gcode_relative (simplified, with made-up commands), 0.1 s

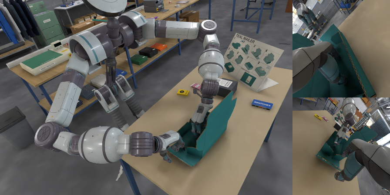R 690 -255 930, 16 16 -97, 9 98 18, 46, tips 21 13 153, 21 103 155, 9 55 92. L 675 9 823, 18 0 -98, 0 100 0, 51, tips 20 -9 153, 21 -107 154, 9 -55 93. Base. Camera 1049 -662 1673, -61 52 -60, 73 67 -17

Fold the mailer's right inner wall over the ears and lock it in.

T1 G91 G1 X1.9 Y12.2 Z-9.3 A-3.0 B0.2 C-0.1 S48.0
T1 M100 (thumb) 0.0 -1.7 0.0
T2 G91 G1 X0.0 Y0.0 Z0.0 A0.0 B0.0 C0.0 S35.9
T2 M100 (index) -0.1 1.0 0.0
